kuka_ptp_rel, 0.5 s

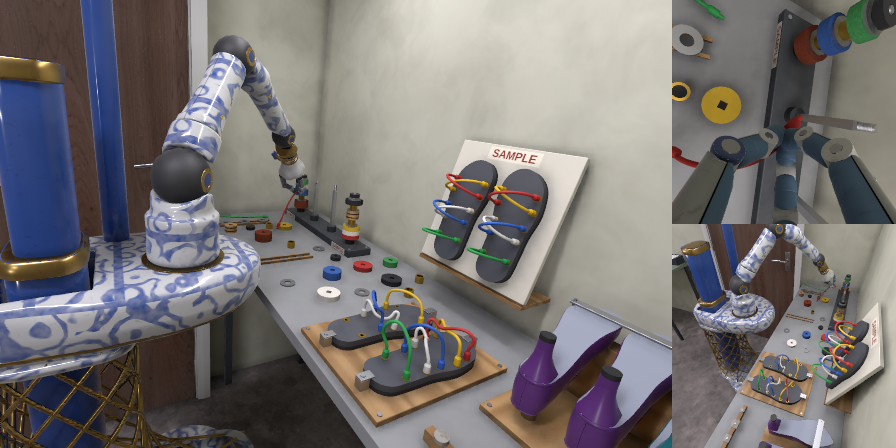R joints -52 37 -10 95 28 12 36, 518 458 155, 42 43 -80, 90 -33 30, 0, tips 0 -6 148, 2 3 145, -7 7 148. Torso joints 536. Base. Camera -50 -770 451, 50 82 -29, 86 -50 9

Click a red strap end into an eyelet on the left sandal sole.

PTP_REL {A1 -16.86, A2 -9.78, A3 -24.43, A4 11.17, A5 -6.75, A6 9.27, A7 20.28}
GRIP(57.8)
